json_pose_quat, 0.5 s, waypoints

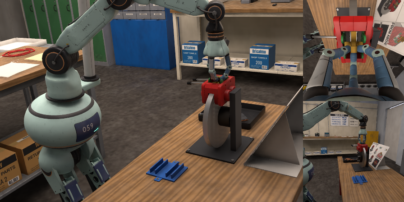R 572 239 303, 0 0 -100, 86 -50 0, 12, tips 0 -15 147, 15 9 147, -8 5 144. Base. Camera 1156 -986 749, -56 75 -36, 82 56 -10
{"arm": {"position": [0.572, 0.239, 0.303], "rotation": [0.000, -0.867, -0.498, -0.001], "gripper": 0.012, "thumb": [0.000, -0.015, 0.147], "index": [0.015, 0.009, 0.147], "middle": [-0.008, 0.005, 0.144]}, "base": [0.000, 0.000, 0.000]}

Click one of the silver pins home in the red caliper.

{"arm": {"gripper": 0.022, "thumb": [0.000, -0.020, 0.147], "index": [0.017, 0.010, 0.147], "middle": [-0.015, 0.008, 0.145]}}
